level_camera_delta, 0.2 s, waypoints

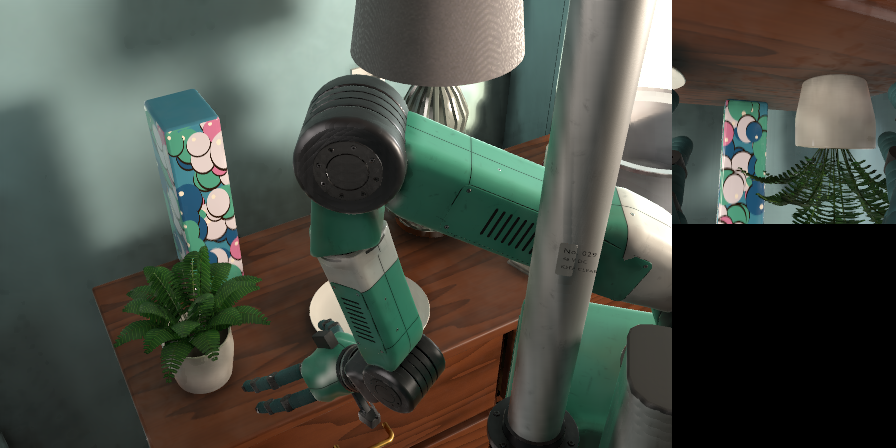R -93 783 714, -57 58 58, -69 5 -72, 126, tips 18 -74 146, 18 73 147, -18 74 147, -18 -74 147. Camera 854, -3 60 80, 100 4 0

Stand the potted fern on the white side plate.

R445501490503488510500t500500501i500500500m500501500r500500500
